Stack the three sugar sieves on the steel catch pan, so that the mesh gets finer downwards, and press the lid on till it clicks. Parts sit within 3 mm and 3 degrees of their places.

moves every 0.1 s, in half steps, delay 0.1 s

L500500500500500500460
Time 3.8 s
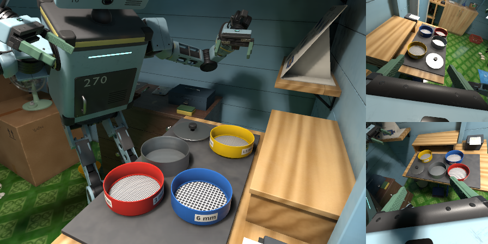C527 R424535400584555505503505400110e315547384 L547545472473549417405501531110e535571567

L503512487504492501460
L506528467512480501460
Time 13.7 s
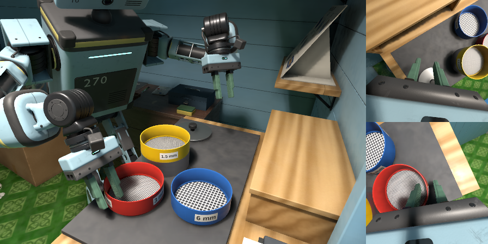C527 R465599339537589473440500420032e373573368 L535567417516591461407500463032e544555504

R500504500
hold
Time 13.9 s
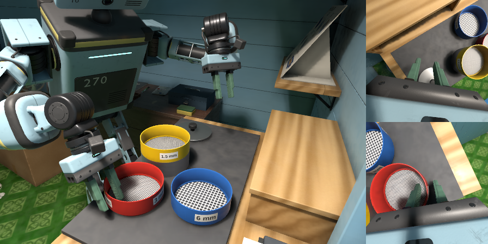C527 R465600339537589473440500420032e372574368 L535567417516591461407500463032e544555504

R500500500500500500468
hold
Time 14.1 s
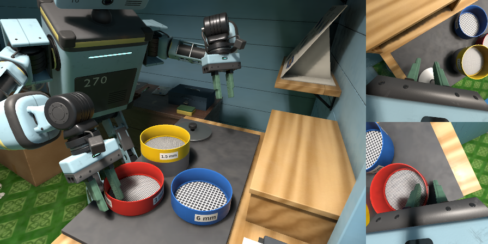C527 R465600339537589473440500420032e372574368 L535567417516591461407500463032e544555504

hold
hold
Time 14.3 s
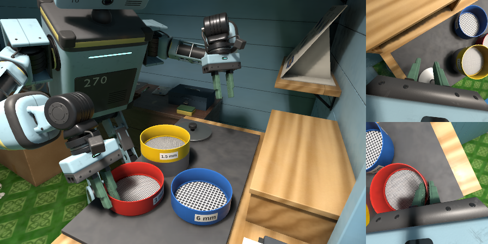C527 R465600339537589473440500420005e372574368 L535567417516591461407500463032e544555504

hold
hold
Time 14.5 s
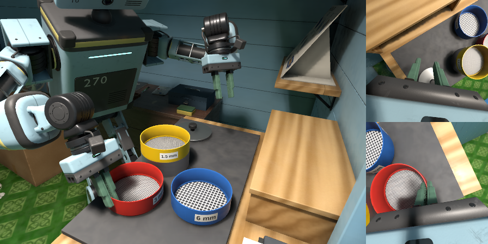C527 R465600339537589473440500420004e372574368 L535567417516591461407500463032e544555504

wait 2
R500472500
R500440500
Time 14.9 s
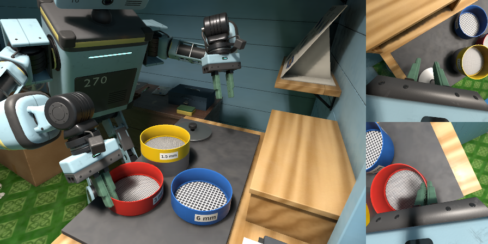C527 R465600339536589473440500420004e372574368 L535567417516591461407500463032e544555504

R502414501
R503402500
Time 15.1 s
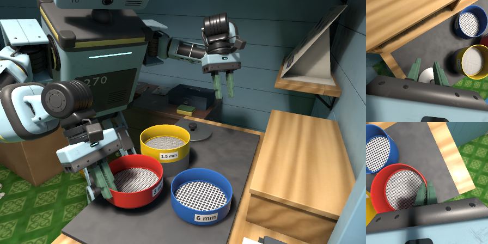C527 R465592339537589473440500420004e373571368 L535567417516591461407500463032e544555504

R503394500500498500500
R505400509500496500500
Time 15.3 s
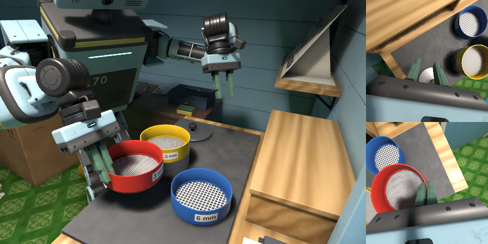C527 R465580339537589473440500420004e376566366 L535567417516591461407500463032e544555504

R522434543
R539476574500498500500
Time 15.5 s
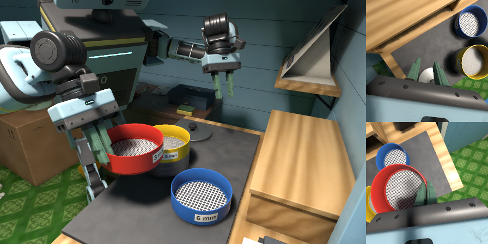C527 R466570341537589473442500419004e379561365 L535567417516591461407500463032e544555504

R548502591500496500500
R547510593
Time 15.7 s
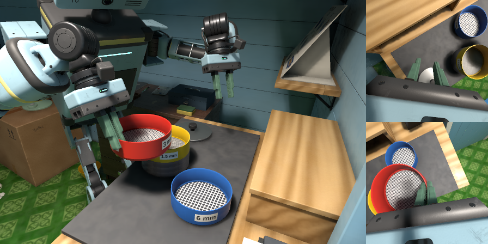C527 R471569350537589473442499418004e383560366 L535567417516591461407500463032e544555504

R543516588502496501500
R538518578
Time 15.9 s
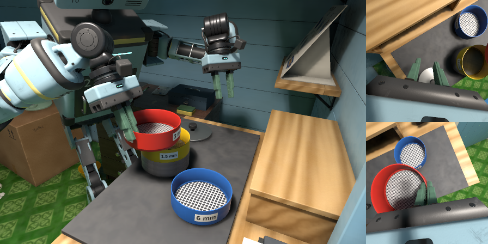C527 R476570361538589474443499418004e388561367 L535567417516591461407500463032e544555504

R528518561501498498500
R521518545501498498500
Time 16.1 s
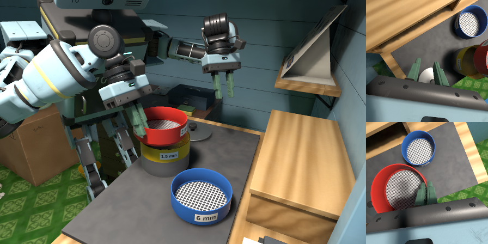C527 R480572369538589474444499417004e393562368 L535567417516591461407500462032e544555504

R510512523
R504504508
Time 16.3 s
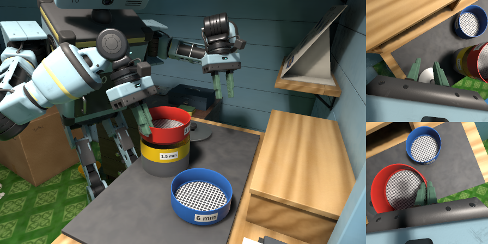C527 R482574373538589475445500417004e396563370 L535567417516591461407500463032e544555504

hold
hold
R498504499
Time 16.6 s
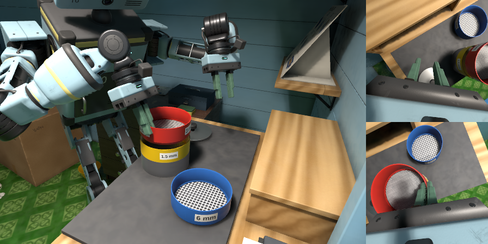C527 R482575373538589475445500417004e396564370 L535567417516591461407500463032e544555504

R498510499
R499514502
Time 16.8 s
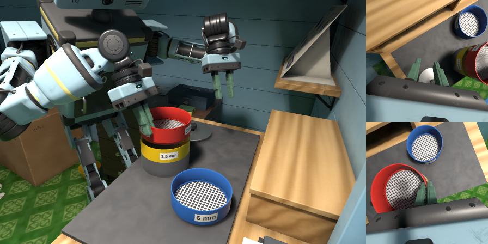C527 R482575373538589475445500417004e396564370 L535567417516591461407500463032e544555504

R499514502
R500512500
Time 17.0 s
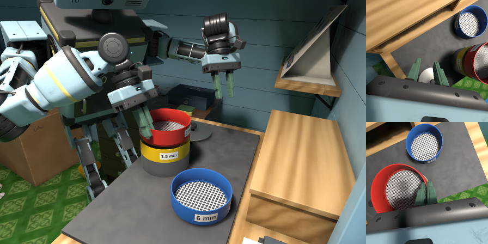C527 R482577373538589475445500417004e396565370 L535567417516591461407500463032e544555504

R500510500
R500510500
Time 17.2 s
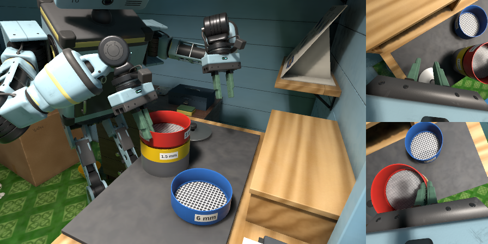C527 R482578373538589475445500417004e395565370 L535567417516591461407500463032e544555504

R500508500
hold
